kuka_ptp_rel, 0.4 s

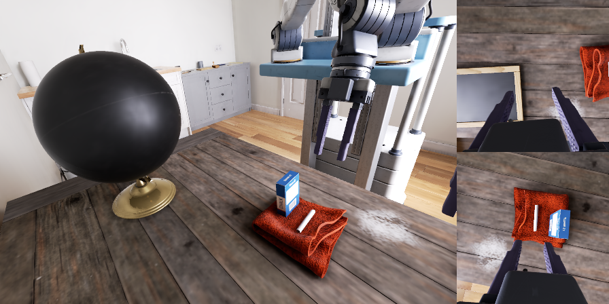R joints -50 56 67 -18 44 54, 711 252 166, 31 4 -95, 12 -99 0, 34. L joints 32 49 80 5 43 -30, 757 469 174, 15 2 -99, 11 -99 0, 59. Torso joints 736. Camera 1092 426 381, -53 -71 -46, -77 63 -9

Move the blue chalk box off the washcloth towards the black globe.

R: PTP_REL {A1 2.92, A2 -2.09, A3 7.03, A4 -1.52, A5 -7.29, A6 -0.20}
R: GRIP(41.9)
L: PTP_REL {A1 -4.18, A2 2.00, A3 -1.66, A4 3.80, A5 1.55, A6 -20.69}
L: GRIP(52.7)
